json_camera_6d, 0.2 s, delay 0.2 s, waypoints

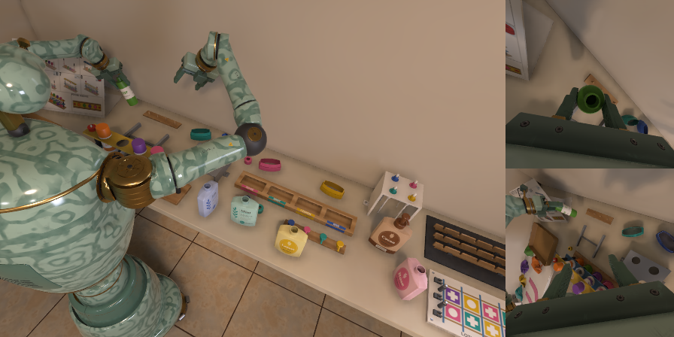R -225 -295 977, -60 27 75, 80 15 59, 68. L -574 -371 1248, 24 40 88, 96 -23 -16, 43. Base. Camera 902, 8 -67 -74
{"right": {"position": [-0.225, -0.295, 0.977], "rotation": [-0.047, -0.951, 0.306, 0.796, 0.149, 0.587], "gripper": 0.068}, "left": {"position": [-0.574, -0.371, 1.248], "rotation": [-0.137, -0.888, 0.440, 0.961, -0.227, -0.157], "gripper": 0.043}, "base": [0.000, 0.000, 0.000]}

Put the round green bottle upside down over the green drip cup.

{"right": {"position": [-0.304, -0.330, 0.969], "rotation": [0.034, -0.971, 0.235, 0.457, 0.224, 0.861], "gripper": 0.068}, "left": {"position": [-0.548, -0.366, 1.184], "rotation": [-0.410, -0.646, 0.644, 0.769, -0.624, -0.137], "gripper": 0.039}, "base": [0.000, 0.000, 0.000]}
